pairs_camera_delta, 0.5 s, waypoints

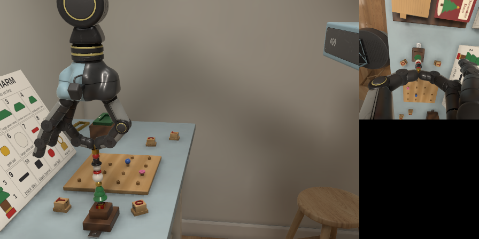R -174 55 736, -1 95 31, -100 -3 8, 0, tips 0 -13 158, 30 102 172, 0 8 160, -30 102 173. Base. Camera 1261, 0 -95 -31

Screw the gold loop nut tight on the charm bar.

position x=+1 y=-1 z=+2 rotation rx=-0.3 ry=+62.0 rz=+20.2 thumb thumb_x=+0 thumb_y=+12 thumb_z=-7 index index_x=+0 index_y=-5 index_z=+3 middle middle_x=+0 middle_y=-20 middle_z=-14 ring ring_x=+0 ring_y=-4 ring_z=+2 | base forward=+0 left=+0 turn_left=+0.0
